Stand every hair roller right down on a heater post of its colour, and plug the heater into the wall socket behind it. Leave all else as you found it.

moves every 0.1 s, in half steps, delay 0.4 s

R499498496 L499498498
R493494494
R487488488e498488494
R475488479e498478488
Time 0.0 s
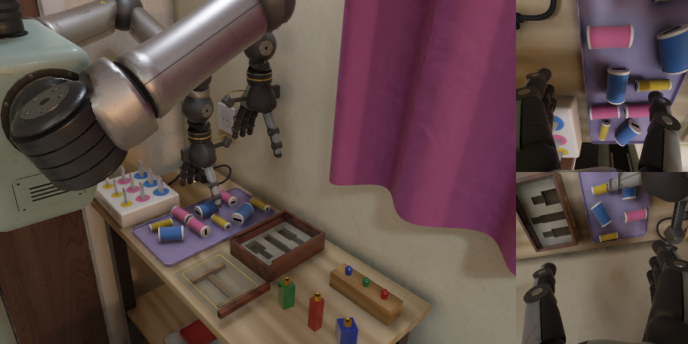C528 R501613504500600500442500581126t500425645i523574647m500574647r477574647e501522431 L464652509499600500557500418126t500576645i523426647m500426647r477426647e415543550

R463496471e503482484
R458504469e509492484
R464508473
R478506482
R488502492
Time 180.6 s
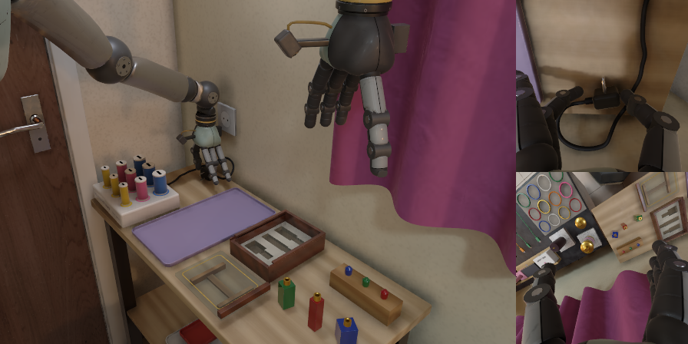C528 R527555378500600500474500597126t500425645i523574647m500574647r477574647e503460311 L461659550493600494439500579051t500535644i523402633m500466647r477405635e420560488

hold
L500494500502488497500
L502492504505476496500
L504492505505472496500
L502494507505472496500
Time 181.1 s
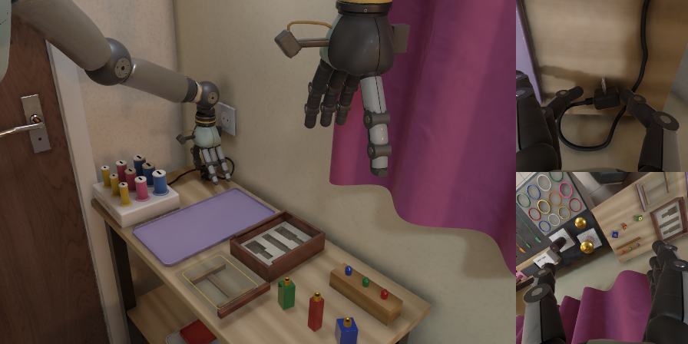C528 R527555378500600500474500597126t500425645i523574647m500574647r477574647e503460311 L461659550494600495439500579051t500535645i523402633m500466647r477405635e420560487

L501498506504476495500
L500500503504480495500
L500500500504488498500
hold
hold
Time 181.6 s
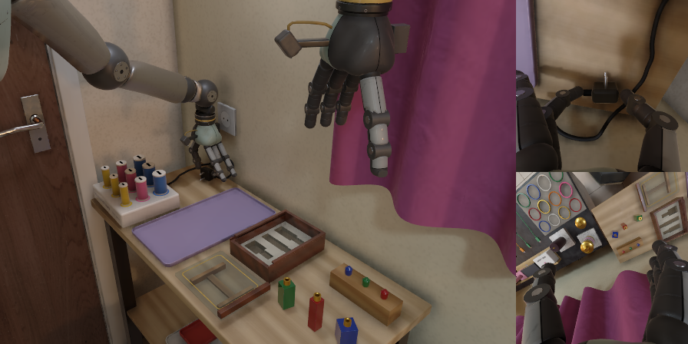C528 R527555378500600500474500597126t500425645i523574647m500574647r477574647e503460311 L462659552498600497422500563050t500535645i523402633m500466647r477405635e419562485

hold
L497496498500502500500t500496500m500504500r500493494
L496496499500504500500t500493500m500507500
L496496502500506500500t500490500m500510500
L497498500500506500500t500500499m500505500
Lt500502500m500506500
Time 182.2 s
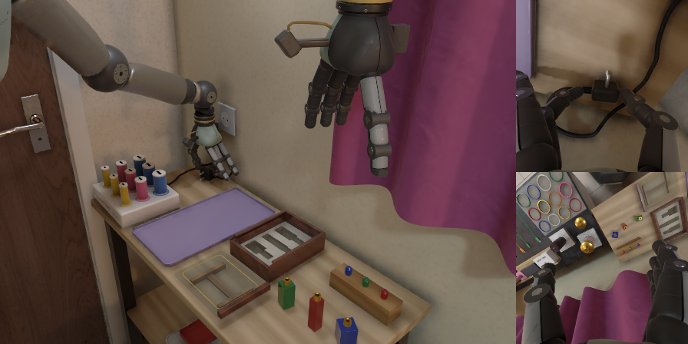C528 R527555378500600500474500597126t500425645i523574647m500574647r477574647e503460311 L462659553499600499420500559048t500533645i523402633m500468647r477403634e419563484

Lt500493498i500496496m500509497
L497496498t500482496i500498499m500523492r500501500
Lt500473491i500502501m500534484r500504503
Lt500472489i500505503m500536482r500506505
Li500506505m500537482r500505504
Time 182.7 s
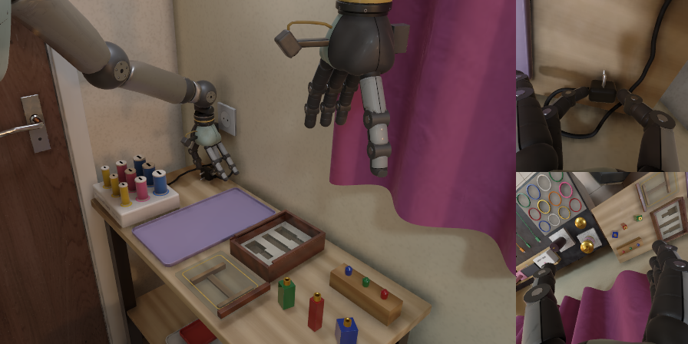C528 R527555378500600500474500597126t500425645i523574647m500574647r477574647e503460311 L462659553499600499421500562037t500530645i523402633m500475647r477400631e419562486

L498492496i500507504r500504503
L499478494t500474490i500507504
L499462492i500507504r500503502
L500452487501496498500i500507504
L496446482503488500500i500507504
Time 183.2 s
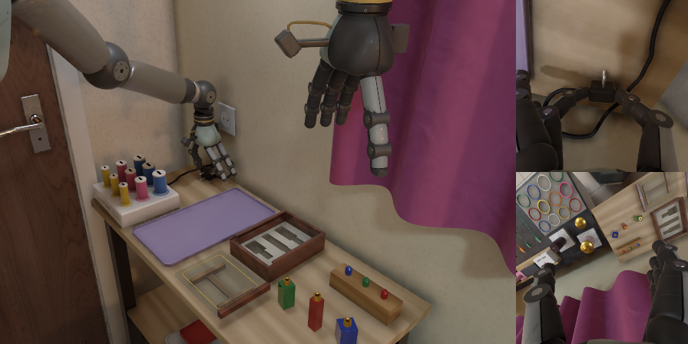C528 R527555378500600500474500597126t500425645i523574647m500574647r477574647e503460311 L462659553499600499421500562033t500527644i523408637m500476646r477408638e419562485

L495448476503472502500i500507504
L498452473506454505500
L500458470509442504500i500504502r500503502
L500462467509436504500
L501464466510434503500
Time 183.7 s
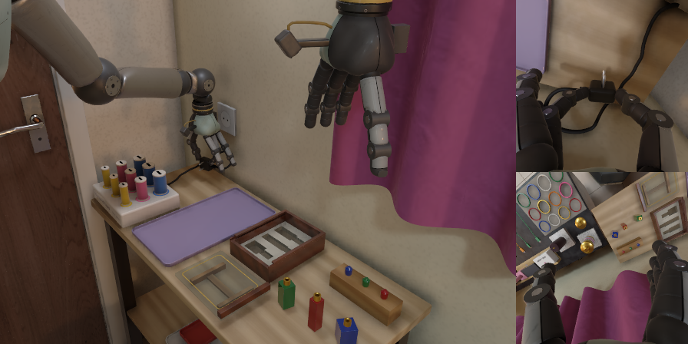C528 R527555378500600500474500597126t500425645i523574647m500574647r477574647e503460310 L461647550498600500415498553033t500527644i523418643m500476646r477409639e414570477

L502468467512434501500
L502470467513434500500
L502472467513434500500
L504476465512434497500
L505478466514434495500
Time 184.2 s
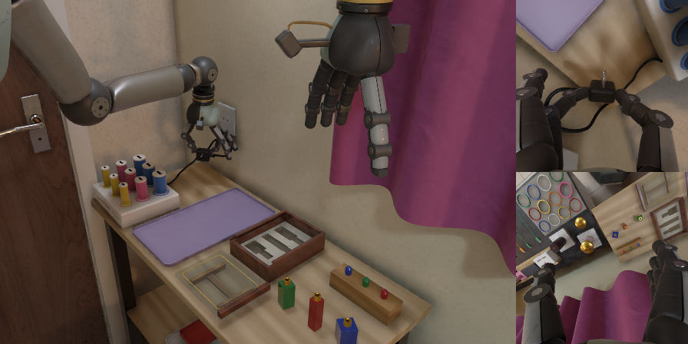C528 R527555378500600500474500597126t500425645i523574647m500574647r477574647e503460311 L461638542493599507400493496033t500527644i523422645m500476646r477410639e411577466

L507482468512436494500
L510486467512434491500
L511490468512434491500
L511494468512434491500
L513500470511434488500e502496511
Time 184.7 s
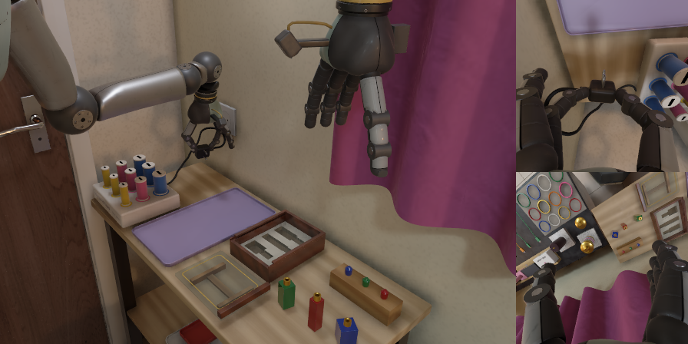C528 R527555378500600500474500597126t500425645i523574647m500574647r477574647e503460311 L463631533489598514425501434033t500527644i523422645m500476646r477409639e405579463

L516506469510436487500
L517514470510434487500
L520522473510434487500
L523530472508434486500
L525538474508436483500
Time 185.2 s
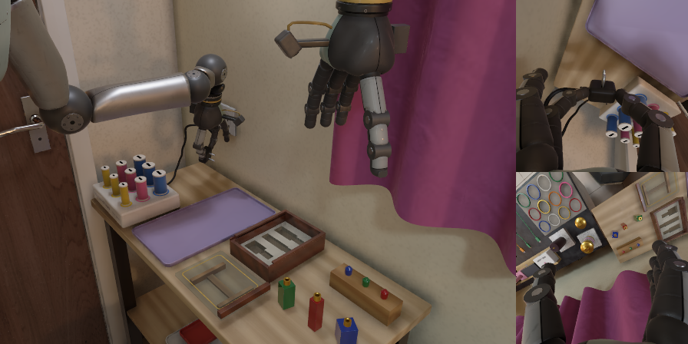C528 R527555378500600500474500597126t500425645i523574647m500574647r477574647e502460311 L467632525489598518479515403033t500527644i523422645m500476646r477409639e403579465

L528548473508436483500
L527554478506440485500
L524554481505448486500
L518552483503458490500
L511546488502476494500
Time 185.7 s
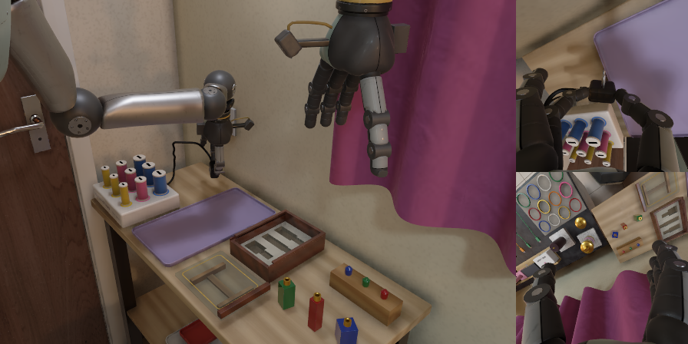C528 R527555378500600500474500597126t500425645i523574647m500574647r477574647e502460311 L475643519491598519540521411033t500527644i523422645m500476646r477409639e412579459

L506538495502492497500
L501522498
hold
hold
hold
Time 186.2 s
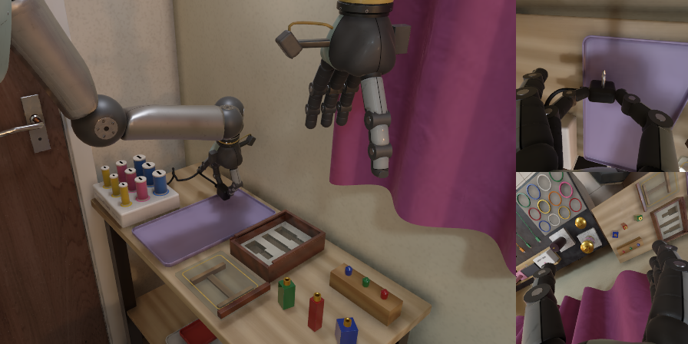C528 R528556377500600500474500597126t500425645i523574647m500574647r477574647e502460311 L478656516492598519563520425033t500527644i523422645m500476646r477410639e425579448

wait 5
L498500499t500479493m500530487r500502501
L498504499t500483495m500525491
L498506499t500485496m500521493r500502501
L498508499t500487497m500518494r500504503
L498498499t500490497m500515495r500505503
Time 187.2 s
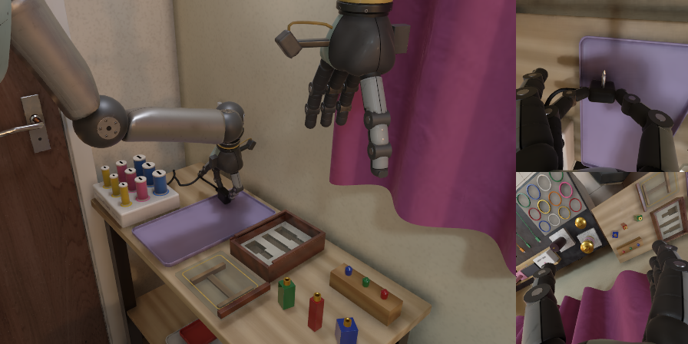C528 R527555378500600500474500597126t500425645i523574647m500574647r477574647e502460311 L479657516492598519563520425033t500527644i523422645m500476646r477410640e425579448

L497496498t500490498r500504502
Lr500501501
Lr500503502
hold
Lr500502501
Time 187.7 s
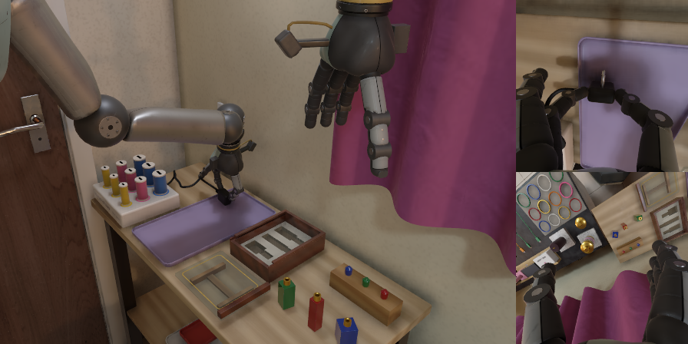C528 R527555377500600500474500597126t500425645i523574647m500574647r477574647e502460311 L479657516493598519563520425034t500527645i523422645m500474647r477412640e426578447

hold
Lt500491498m500514496r500502501
L497506500t500492498m500512496r500504502
L500512500501500498500t500493498m500512497r500505503
L500510497506502492500m500511497r500505503
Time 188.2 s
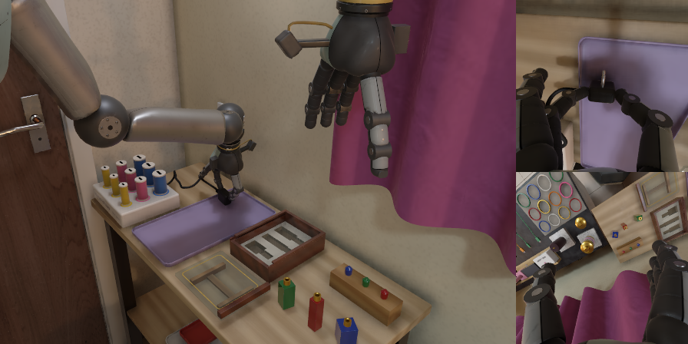C528 R527555377500600500474500597126t500425645i523574647m500574647r477574647e502460311 L479657516492598519563520425035t500527645i523422645m500474647r477411640e426578447

L499506494511504486500t500494499r500505503
L496506495519506474500t500495499i500499499m500512497r500504502
L495506494527510468500
L493506492531510466500i500498499m500512497
L494506495532508464500i500498499r500504502e443512420
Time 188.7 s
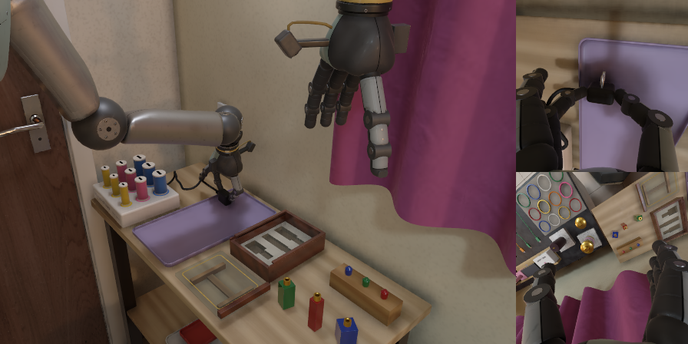C528 R527555378500600500474500597126t500425645i523574647m500574647r477574647e503460311 L479659517500597525563519425035t500525644i523422645m500473647r477413641e424580443

L494506495530508463500e427512448
L494506495532510461500e420510467
L495508496532510461500e425506484
L495508496530510460500i500498499r500505503e430504500
L496508495529512462500e444502508
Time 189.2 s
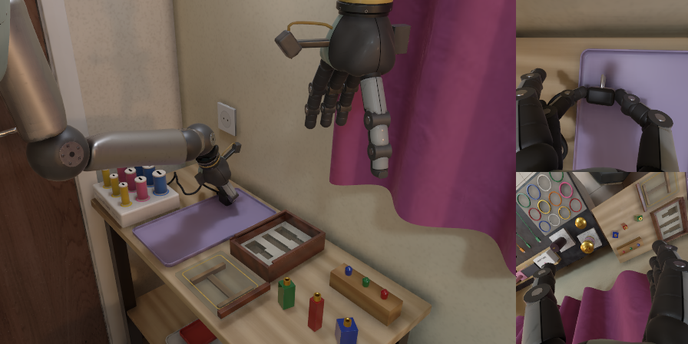C528 R527555377500600500474500597126t500425645i523574647m500574647r477574647e502460311 L478659516529584546563520425036t500526644i523420644m500472647r477413641e409584422

L498510496530512463500
L498510496530510463500
L497508498526510465500m500511497r500504502
L497506498515506476500
hold
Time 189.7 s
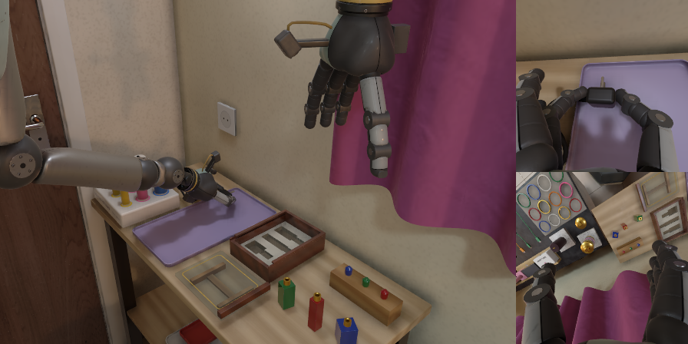C528 R527555377500600500474500597126t500425645i523574647m500574647r477574647e503460311 L478660516557553562563520425036t500526644i523419643m500473647r477413641e393585421

hold
L501500498r500504502
L501490498t500484495i500496498m500527490r500501501
L500476500500502500500t500470487m500546475
L498460503508506506500t500458476i500498499m500559456r500502501
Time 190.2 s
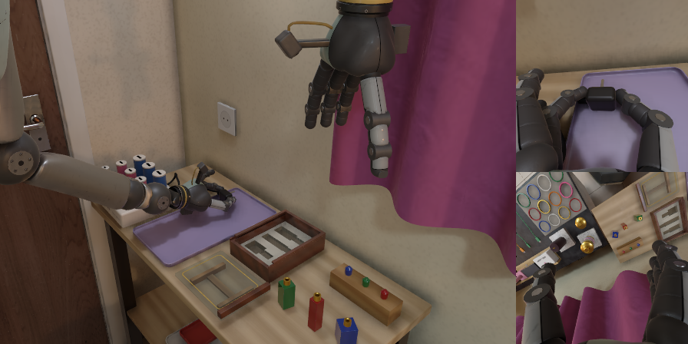C528 R527555377500600500474500597126t500425645i523574647m500574647r477574647e503460311 L478661516567535565563519425036t500527644i523418643m500473647r477414641e391585424

L494450508519510514500i500503502r500505503
L488450516531514526500t500459477i500505503m500557458r500506503
L486452522541518536500t500460478i500505503m500556459r500507503
L485456526548518539500t500461479i500504502m500556461r500506503
L483462530548518539500m500555461r500506503
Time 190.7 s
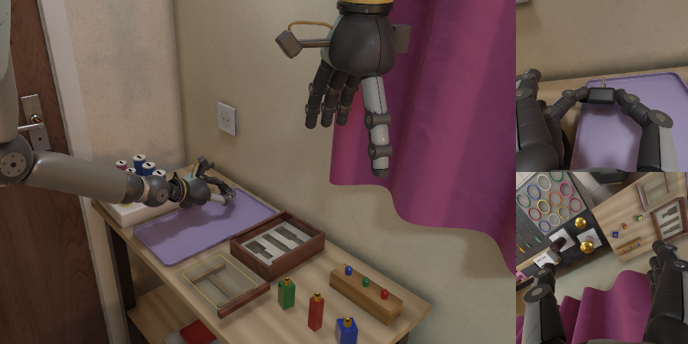C528 R528555378500600500474500597126t500425645i523574647m500574647r477574647e503460311 L477653517568535565558528424033t500526644i523416642m500475646r477413641e387585422

L480464530550516540500
L479464532551512538500
L479462534552508537500
L478458536555506536500
L477458538555500534500
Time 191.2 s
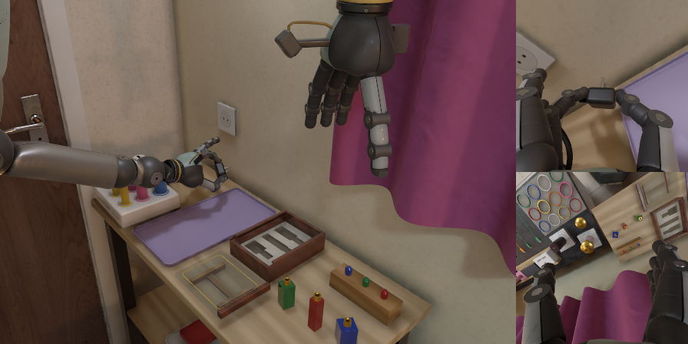C528 R527555378500600500474500597126t500425645i523574647m500574647r477574647e503460311 L473642524566531568527575439033t500525644i523421645m500475646r477417642e377584428

L473454542556494529500
L476452545554488521500
L477452548550482513500
L485458546542478504500
L496464545534480498500
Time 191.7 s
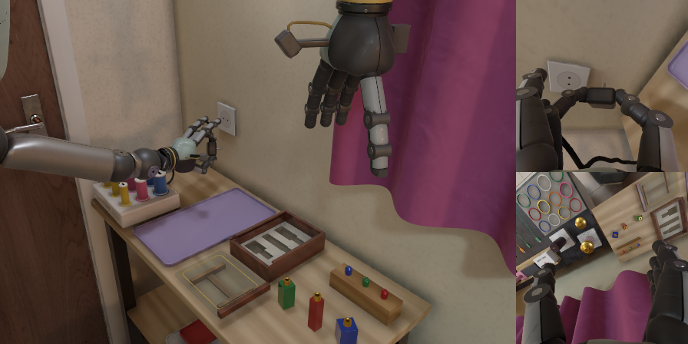C528 R527555378500600500474500597126t500425645i523574647m500574647r477574647e503460311 L467631535560515578496599484033t500525644i523421645m500475646r477420644e374583434

L508476536521486498500
L514486528508494499500
L509492514
L502494504
L500496497500498500500
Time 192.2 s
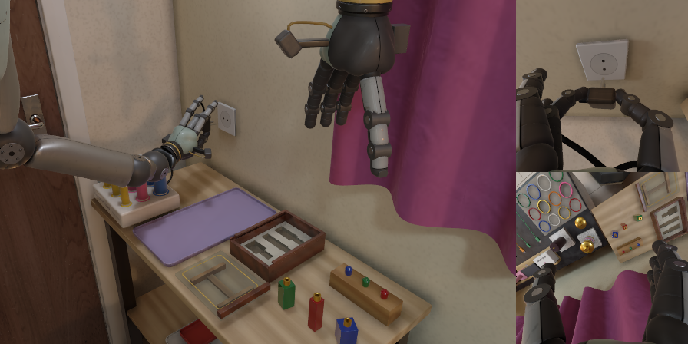C528 R528556378500600500474500597126t500425645i523574647m500574647r477574647e503460311 L465621549546487588491598519033t500525644i523421645m500475646r477421645e386585439

hold
L500498497
hold
L503498500500494500500
L508500499500490497500
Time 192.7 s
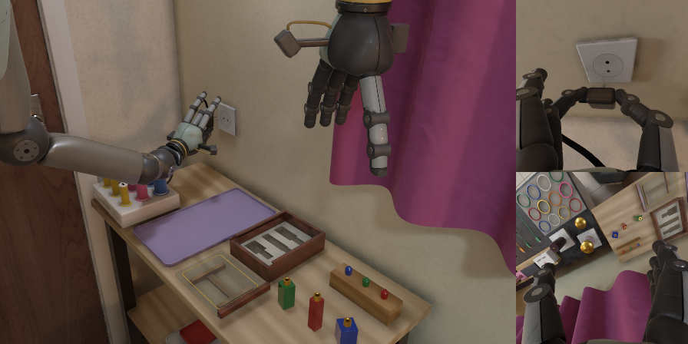C528 R527555378500600500474500597126t500425645i523574647m500574647r477574647e503460311 L466621550545487588491598519033t500525644i523421645m500475646r477421645e389585440

L511500498500488497500
L511500496498486499500
L512500497498486499500
L511502498500486497500
L510500497500486497500
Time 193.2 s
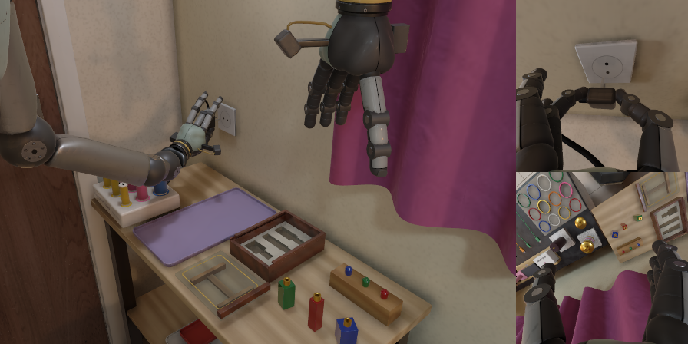C528 R527555378500600500474500597126t500425645i523574647m500574647r477574647e503460311 L467621550540487591492598518033t500525644i523421645m500475646r477421645e394585439

L510500497498488499500
L510498500500492500500
L508496503
L505498504
L505496506
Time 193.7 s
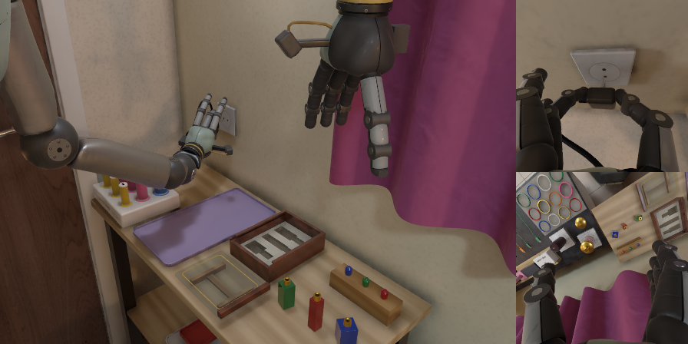C528 R527555378500600500474500597126t500425645i523574647m500574647r477574647e503460311 L471622550528487595491598516033t500525644i523421645m500475646r477421645e406585438

L507496508
L508496506
L511496506
L513496510
L500498500
